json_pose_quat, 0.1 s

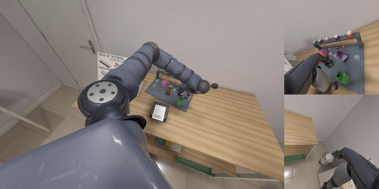R 352 -437 485, 0 0 -100, 100 0 0, 96, tips 15 -12 123, 21 106 124, 4 106 125, -13 107 122, -28 104 102. L 560 326 134, 0 0 -100, -34 -94 -1, 47, tips 15 -16 124, 24 -78 125, 6 -78 125, -10 -41 66, -21 -39 60. Base. Head 63 51. Camera 85 68 684, 29 56 -77, 89 -46 0
{"right": {"position": [0.352, -0.437, 0.485], "rotation": [0.001, -0.707, -0.707, 0.000], "gripper": 0.096, "thumb": [0.015, -0.012, 0.123], "index": [0.021, 0.106, 0.124], "middle": [0.004, 0.106, 0.125], "ring": [-0.013, 0.107, 0.122], "little": [-0.028, 0.104, 0.102]}, "left": {"position": [0.560, 0.326, 0.134], "rotation": [0.002, -0.985, 0.174, -0.001], "gripper": 0.047, "thumb": [0.015, -0.016, 0.124], "index": [0.024, -0.078, 0.125], "middle": [0.006, -0.078, 0.125], "ring": [-0.010, -0.041, 0.066], "little": [-0.021, -0.039, 0.060]}, "base": [0.000, 0.000, 0.000], "head": [1.094, 0.886]}

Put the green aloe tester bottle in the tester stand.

{"left": {"position": [0.560, 0.326, 0.135], "rotation": [0.002, -0.945, 0.326, -0.001]}, "head": [1.092, 0.885]}
